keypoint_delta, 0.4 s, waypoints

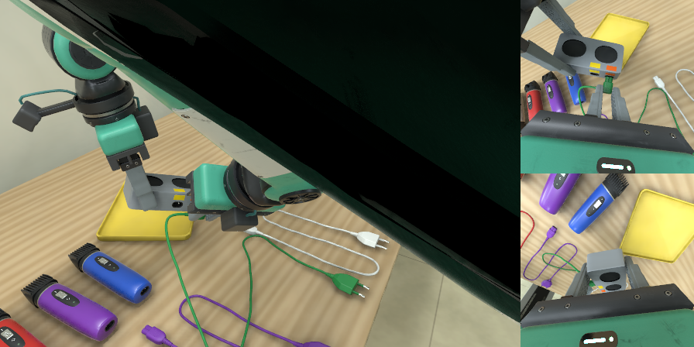R -165 294 445, 16 98 8, -43 -1 90, 56. L -76 315 419, -53 69 49, 84 34 42, 15. Camera 439, 1 51 86, 100 -1 0

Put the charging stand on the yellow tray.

R500499500497499506507501489 L498499504486495495512506507
